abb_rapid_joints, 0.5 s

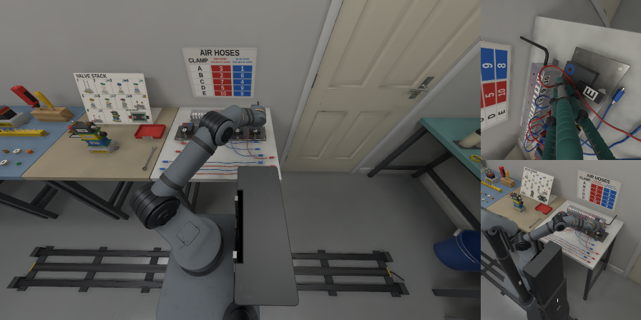R joints 35 95 61 58 44 40 -59, -122 -680 926, 0 -73 -69, -87 34 -36, 15. Torso joints 721. Base. Head -89 52. Camera -59 95 1548, 1 -62 -79, -100 -1 0
MoveAbsJ [34.7,94.9,60.5,58.3,43.9,40.5,-58.9], vmax, fine, tool0;
g_MoveTo 14.6;
Set_torso [720.7];
Set_base [0.0,0.0,0.0];
Set_head [-89.4,52.0];

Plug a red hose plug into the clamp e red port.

MoveAbsJ [34.7,94.7,62.8,57.6,44.6,39.5,-59.6], vmax, fine, tool0;
g_MoveTo 0.0;
Set_base [-0.2,0.0,0.0];
Set_head [-89.3,52.0];
